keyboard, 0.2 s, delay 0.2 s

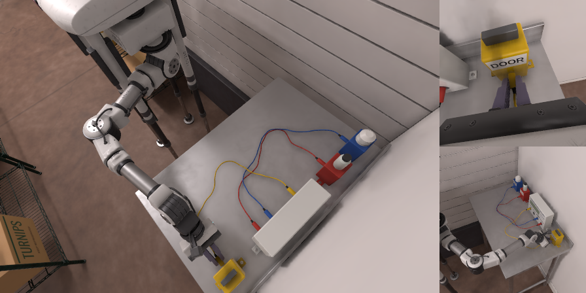R -80 753 -28, 46 69 -56, -76 -2 -65, 13. Base. Camera 803, -9 90 42, 100 10 0

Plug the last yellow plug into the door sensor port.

> x13
